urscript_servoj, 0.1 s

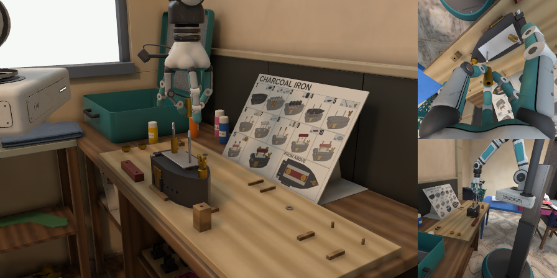R joints -18 11 128 0 41 -7, 442 123 241, 0 0 -100, 91 42 0, 11, tips 0 -13 147, 89 -29 145, 9 11 147, -7 10 147, -89 -29 145. Torso joints 768. Base. Camera 398 -746 428, 10 95 -29, 99 -10 -1
servoj([-0.3082, 0.1958, 2.2355, 0.0026, 0.7117, -0.1305])
rq_move(238)
set_thumb([0.000, -0.013, 0.147])
set_index([0.089, -0.029, 0.145])
set_middle([0.009, 0.011, 0.147])
set_ring([-0.007, 0.010, 0.147])
set_little([-0.089, -0.029, 0.145])
set_torso([0.768])
set_base([0.000, 0.000, 0.0000])

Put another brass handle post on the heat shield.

servoj([-0.3073, 0.2031, 2.2370, 0.0030, 0.7032, -0.1318])
rq_move(255)
set_thumb([0.000, -0.004, 0.141])
set_middle([0.005, 0.004, 0.142])
set_ring([-0.003, 0.004, 0.143])
set_base([0.000, 0.000, -0.0001])
